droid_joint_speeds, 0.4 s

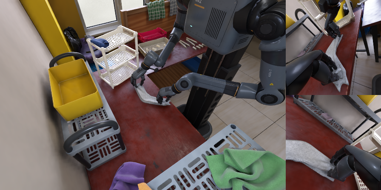R joints -27 31 -32 114 -19 -48 53, 369 -225 29, 0 0 -100, 99 -11 0, 24, tips 17 28 125, 25 68 126, 6 71 127, -15 71 122. L joints -14 28 -63 113 -16 -48 28, 287 -14 30, 0 0 -100, -75 66 0, 16, tips 17 -31 125, 25 -63 126, 6 -64 125, -14 -65 121. Torso joints 756. Base. Camera 666 444 743, -29 -59 -75, -88 47 -3

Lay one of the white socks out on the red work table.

[-0.17, 0.29, 0.02, 0.38, 0.10, 0.02, -0.10, 0.46, -0.004, -0.013, -0.002, 0.001, 0.011, -0.001, 0.000, -0.006, -0.006, 0.000, 0.000, 0.000, -0.06, 0.06, 0.00, 0.14, -0.05, -0.04, -0.01, 0.61, -0.001, 0.012, -0.001, 0.000, -0.005, -0.001, 0.000, -0.003, -0.001, -0.001, -0.004, 0.000, 0.000, 0.000, 0.000, 0.000]
